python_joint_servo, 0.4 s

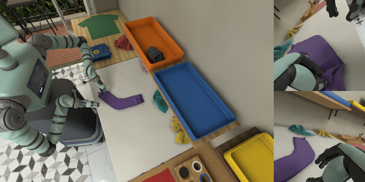R joints 9 22 -60 134 -8 -106 130, 338 -46 853, 45 37 -81, 84 -49 24, 32, tips 13 17 105, 18 62 105, 3 62 105. L joints 43 51 -67 124 44 -66 71, 374 79 795, -4 -8 -100, -81 59 -1, 1, tips 14 -35 102, 17 -49 104, 3 -48 104. Torso joints 244. Base. Camera 586 -464 1696, 6 50 -86, 100 -10 1
right.servo_j([0.155, 0.377, -1.056, 2.341, -0.145, -1.847, 2.267])
right.gripper.move(0.032)
right.move_thumb(0.013, 0.017, 0.105)
right.move_index(0.018, 0.062, 0.105)
right.move_middle(0.003, 0.062, 0.105)
left.servo_j([0.751, 0.893, -1.173, 2.171, 0.760, -1.159, 1.237])
left.gripper.move(0.001)
left.move_thumb(0.014, -0.035, 0.102)
left.move_index(0.017, -0.049, 0.104)
left.move_middle(0.003, -0.048, 0.104)
torso.move(0.244)
base.move(0.000, 0.000, 0.000)

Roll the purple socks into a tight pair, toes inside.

right.servo_j([0.155, 0.376, -1.057, 2.340, -0.145, -1.848, 2.265])
right.gripper.move(0.033)
left.servo_j([0.907, 0.867, -1.198, 2.110, 1.091, -1.286, 1.241])
left.gripper.move(0.000)
left.move_thumb(0.015, -0.047, 0.097)
left.move_index(0.017, -0.039, 0.100)
left.move_middle(0.004, -0.046, 0.103)
